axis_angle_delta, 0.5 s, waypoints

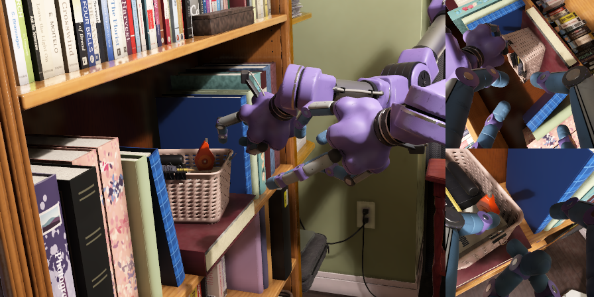R 747 -311 1044, -1 -80 -60, -83 34 -44, 21, tips 0 -52 179, 70 0 179, 0 -11 158, 27 0 119. L 813 5 1117, 3 -93 -37, -35 34 -87, 50, tips 0 35 179, 35 0 179, 0 -35 179, -110 0 179. Camera 1475 764 1426, -50 -82 -28, -84 54 -7

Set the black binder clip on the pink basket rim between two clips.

right position: 0.8 -0.6 -2.9; rotation: -0.68 -0.72 -0.08 21.8; gripper: 2.1; thumb: 0.0 0.0 0.0; index: -0.1 0.0 0.0; middle: 0.0 0.0 0.0; ring: -0.1 0.0 -0.5
left position: 0.0 0.0 0.0; gripper: 5.0; thumb: 0.0 0.0 0.0; index: 0.0 0.0 0.0; middle: 0.0 0.0 0.0; ring: 0.0 0.0 0.0
